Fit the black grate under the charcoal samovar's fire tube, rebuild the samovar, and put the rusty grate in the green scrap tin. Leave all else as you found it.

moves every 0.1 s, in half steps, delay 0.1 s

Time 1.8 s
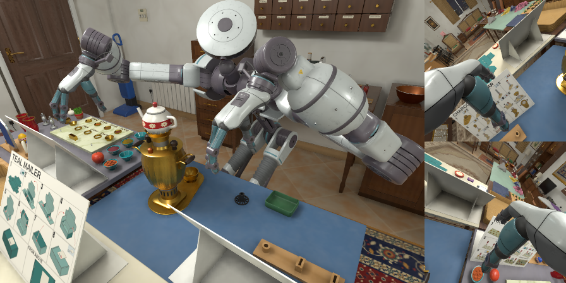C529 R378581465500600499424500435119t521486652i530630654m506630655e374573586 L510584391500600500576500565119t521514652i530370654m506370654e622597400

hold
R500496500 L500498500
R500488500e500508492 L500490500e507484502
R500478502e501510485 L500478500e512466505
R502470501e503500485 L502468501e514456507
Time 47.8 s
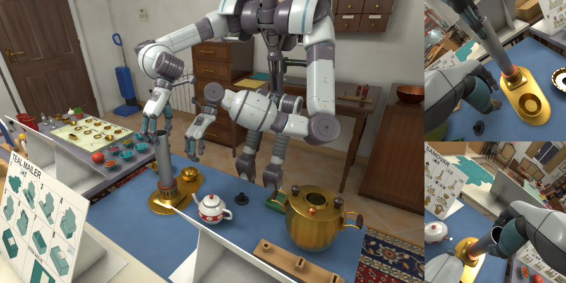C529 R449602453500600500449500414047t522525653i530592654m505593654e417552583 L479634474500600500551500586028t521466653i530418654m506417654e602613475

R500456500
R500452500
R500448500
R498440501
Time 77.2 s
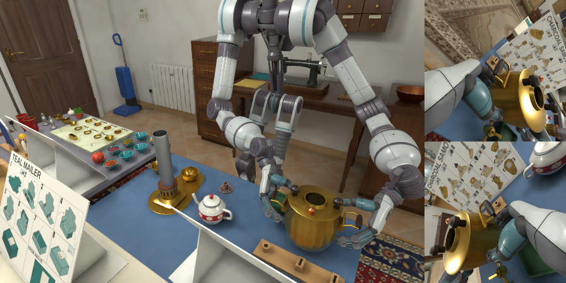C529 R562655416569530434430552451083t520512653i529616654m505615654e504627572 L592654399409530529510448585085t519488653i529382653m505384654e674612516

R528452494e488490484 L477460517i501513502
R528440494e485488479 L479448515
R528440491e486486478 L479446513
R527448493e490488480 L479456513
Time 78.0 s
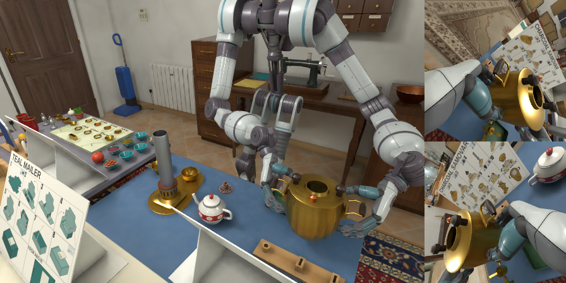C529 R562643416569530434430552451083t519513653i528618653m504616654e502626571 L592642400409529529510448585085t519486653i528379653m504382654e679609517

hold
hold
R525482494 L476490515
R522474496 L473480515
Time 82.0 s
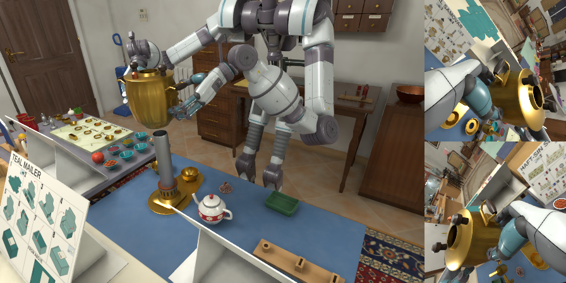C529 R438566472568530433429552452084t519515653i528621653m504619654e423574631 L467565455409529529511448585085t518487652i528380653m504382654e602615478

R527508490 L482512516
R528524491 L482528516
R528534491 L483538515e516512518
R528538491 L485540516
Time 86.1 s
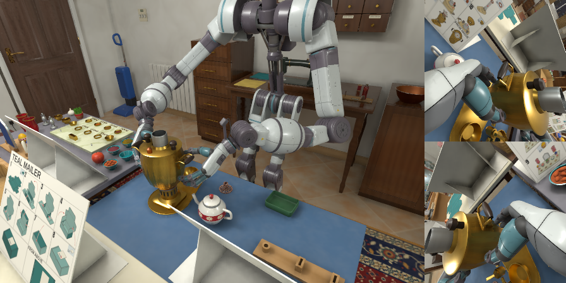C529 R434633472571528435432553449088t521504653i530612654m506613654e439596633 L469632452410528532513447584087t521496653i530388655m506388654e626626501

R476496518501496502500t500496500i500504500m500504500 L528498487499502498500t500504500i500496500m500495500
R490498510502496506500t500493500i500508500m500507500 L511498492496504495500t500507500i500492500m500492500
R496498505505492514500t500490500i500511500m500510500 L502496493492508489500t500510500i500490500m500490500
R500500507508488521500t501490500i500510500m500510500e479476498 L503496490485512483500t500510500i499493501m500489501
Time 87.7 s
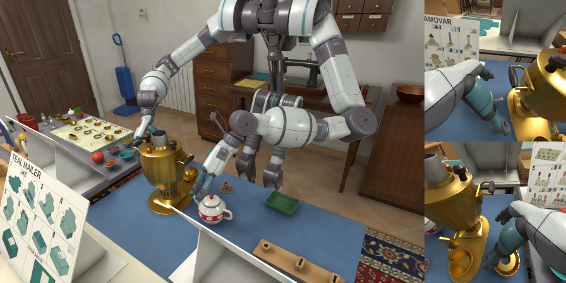C529 R431642493546585475431517430116t522490653i530626655m506626654e429581640 L484637437457585529529483594119t523521648i530368653m505363651e630605468

R507520530512482533500 L516510478477518472500i500495497
R507520527512480533500 L514508482478518474500i500495497
R506522525512480533500 L511510485477518475500i501495497
R505522524512482533500 L509512488475518473500i501495497
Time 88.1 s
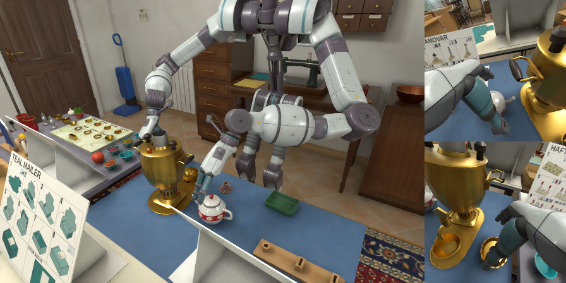C529 R431647499527596488438507422116t522490653i530626655m506626654e428580642 L488640432477596518539492592119t522521648i529368653m505363651e627599462

R506520518512484533500e499498496 L507512490475518473500i500495497
R508518514511484532500 L504512492478516474500i500495497
R504520509509486523500 L504516495483512480500i500495497
R505524506506490515500 L502522499491508487500i500495497
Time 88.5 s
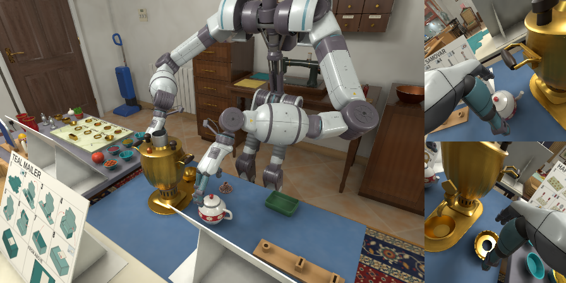C529 R431651504505600498446500416116t522490653i530626655m506626654e428579641 L491642430496600503549499587119t522521648i529368653m505363651e623595458

R501516502 L500516500i500495497
R502510499 L499508498i500495497
R500506500 L502506499i501495497
Li501495497
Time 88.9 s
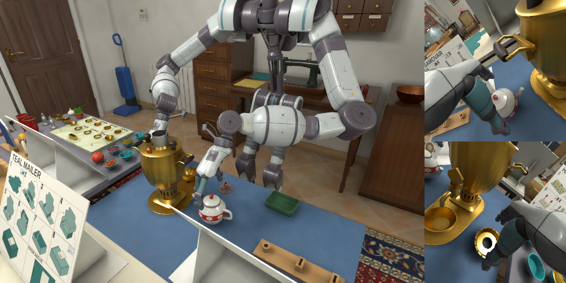C529 R431655504500600500449500414116t522490653i530626655m506626654e429581640 L491646430500600500551500586119t522521648i529368653m505363651e621596458

L500500500i501495497
Li500495497
L500500500i500495497
L502508499i500495497
R500502500 L500520497i500495497
R500508500 L501540494i500495497e500506503
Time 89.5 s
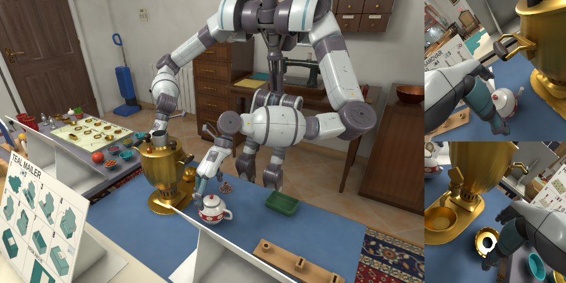C529 R431655504500600500449500414116t522490653i530626655m506626654e429581640 L491646429500600500551500586119t522521648i530368653m505363651e621596458

R500516500 L500556493i500495497e500510507
R500530500 L501562494i500495497e501514512
R500540500 L502556499i500495497
R501546502 L503552500i500495497
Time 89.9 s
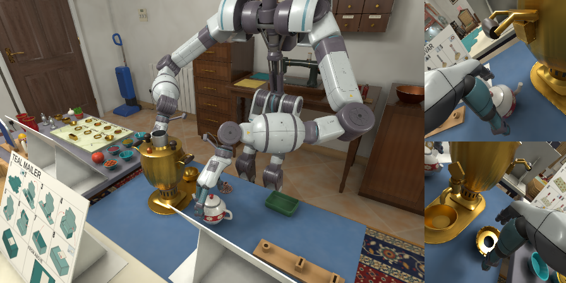C529 R431658504500600500449500414116t522490653i530626655m506626654e430583640 L491656428500600501551499586119t522521648i529368653m505363651e621598460

R500538500t500502500i500498500m500497500 L500548500t500497501i501503501m500502501
R500524500t500505500i500495500m500494500 L498532501498500501500t500494503i501506502m500505503
R500514500t500505500i500495500 L500518500m500509503
Rt499505500i500496500m500494500 Lt500495503m500505503
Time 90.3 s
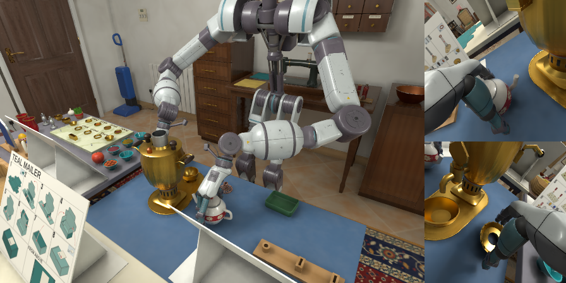C529 R432666504500600500449500414110t522493653i530623655m506623654e432586639 L491666428500600501551499586119t522519649i530374655m506365652e621601463

Rt499505500i500496500m500495500 Lt500496502i500496499m500504501
Rt500501500i501500500m500499500 Lt500495502i500495499m500504501
Rt500508501i500495501m500497501 Lt500495501m500505500
Rt500501500i500499500m500498500 Lm500505500
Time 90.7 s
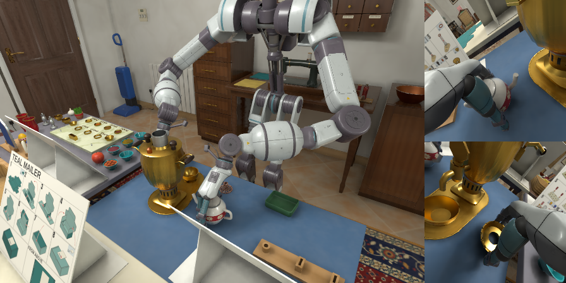C529 R432667504500600500449500414098t521499653i530618655m506617654e432586639 L491667428500600500551500586119t522513652i530375655m506372654e621601463

Rt500504500i500497500m500495500 Lm500505500
Rt500497499i500503499m500495500 Lt500498501m500505500
Rm500499500 Lm500505500
Rt500511501i500494501m500497500 Lm500505500
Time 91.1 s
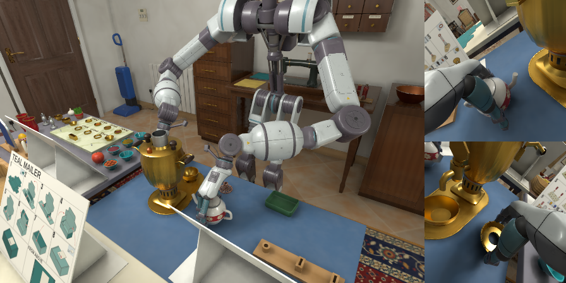C529 R432667504500600500449500414094t521501653i530616655m506614654e432586639 L491666428500600500551500586114t522511653i530375655m506378654e621601463

Rt501524501i499485502m500494500 Lm500505500
Rt501531499i499480501m500490499 Lm500505500
Rt501528499m500489499 Lm500501500
Rt501529499i500481500m500487499 Lt500489502i500505501m500503500
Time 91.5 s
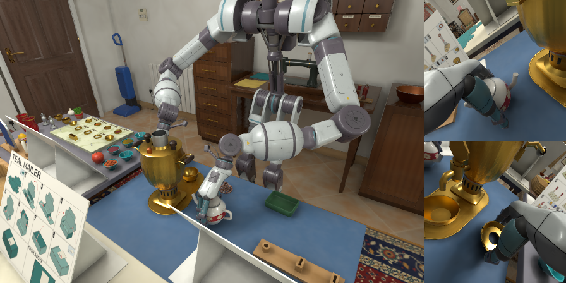C529 R432667504500600500449500414088t522505654i530614655m505613654e432586639 L491667428500600500551500586110t522510653i530375655m506384654e621601463

Lt500477504i499512503m500507500
Lt500470503i499517503m500511499
Lt500473503
Lt500474502i500514502m501512499
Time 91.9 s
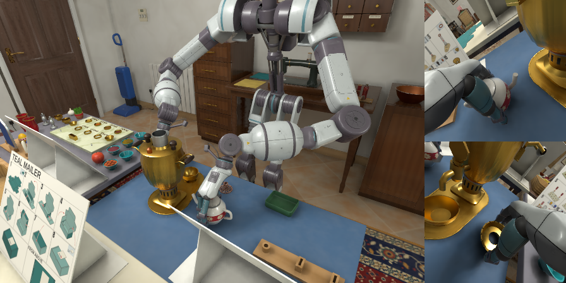C529 R432667504500600500449500414087t522505654i530613655m505612654e432586639 L491667428500600500551500586097t522501655i530383657m505385654e621601463

Li500511502
Lm501513500
hold
R500494500
R500486500
R501468502
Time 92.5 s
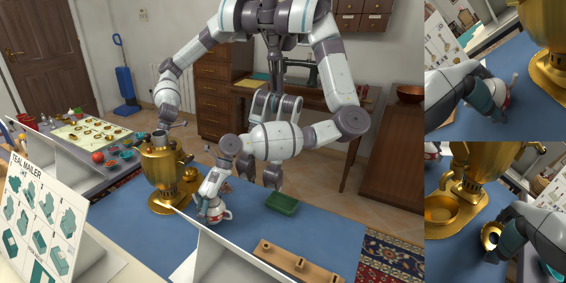C529 R432667504500600500449500414087t522505654i530613655m505612654e432586639 L491667428500600500551500586098t522501655i530381657m506385655e621601463

R504446505e485474506
R509422506e480466510 L500496500
R518404507e478462511 L500488500
R522392506e478462507 L508472501
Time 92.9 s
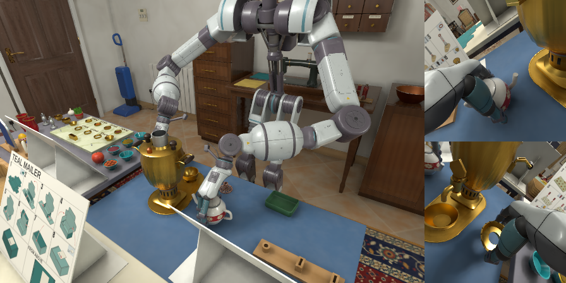C529 R432656505500600499449499414087t522505654i530613655m505612654e430582641 L491666428500600500551500586098t522501655i530381657m506385655e621601463

R523386501e477464499 L521452502
R520386493e479468488 L544440505
R519388486e479472478 L566434509
R517388480t500529498m501489499e478474467 L578428512
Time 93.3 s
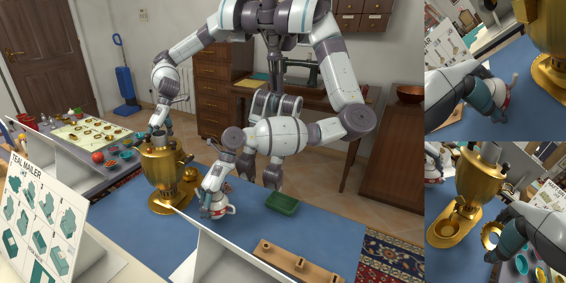C529 R437633505500600499449499414087t522505654i530613655m505612654e425574642 L495658429500600500551500586098t522501655i530381657m506385655e626598461

R518390474e480478455 L573420516
R518390467e481482444 L560408518
R516392458e482484431 L546400518
R515400449e482488419 L530396520
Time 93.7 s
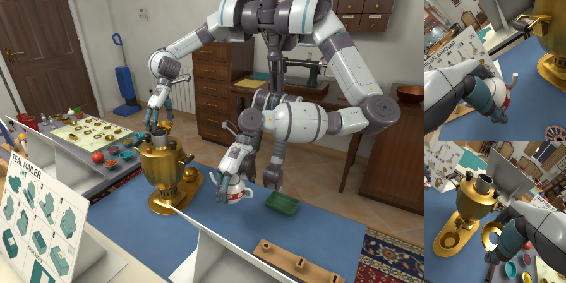C529 R440610500500600499449499414087t521504653i530613655m506612654e421570634 L510642431499600499551501586098t522501655i530381657m506385655e641590458

R515402439e486488406 L513390521e503462473
R515410429e491488397 L495390521e481468471
R515420419e497488388 L481392521e461476471
R517440408e502492382 L474410522
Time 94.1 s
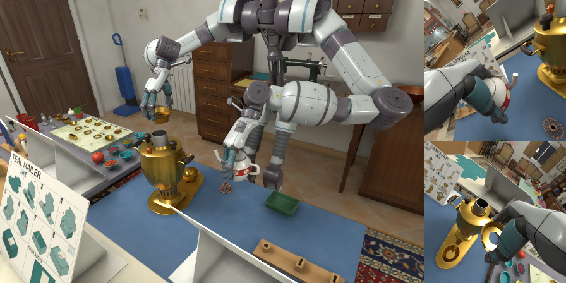C529 R444590488500600499449500414087t521504653i530613655m506612654e418567616 L514620436499600499551501586098t522501655i530381657m506385655e644582453

R517458398e510494381 L473430517
R515480395e517496388 L478454511
R513498396500500503500 L488472504
R512516415 L496488501
